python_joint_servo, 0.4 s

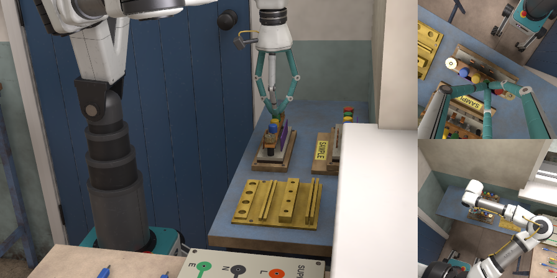R joints 111 42 -103 126 97 -81 -8, 493 -104 103, 1 0 -100, 0 100 0, 2, tips 0 -7 199, 8 5 201, -5 3 199. Torso joints 282. Base. Camera 668 -1287 569, -25 88 -41, 97 25 -7
arm.servo_j([1.930, 0.736, -1.798, 2.206, 1.689, -1.420, -0.133])
arm.gripper.move(0.002)
arm.move_thumb(0.000, -0.007, 0.199)
arm.move_index(0.008, 0.005, 0.201)
arm.move_middle(-0.005, 0.003, 0.199)
torso.move(0.282)
base.move(0.000, 0.000, 0.000)

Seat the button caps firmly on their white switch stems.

arm.servo_j([1.946, 0.725, -1.778, 2.205, 1.725, -1.439, -0.126])
arm.gripper.move(0.000)
arm.move_thumb(0.000, -0.006, 0.199)
arm.move_index(0.006, 0.004, 0.202)
arm.move_middle(-0.006, 0.004, 0.199)
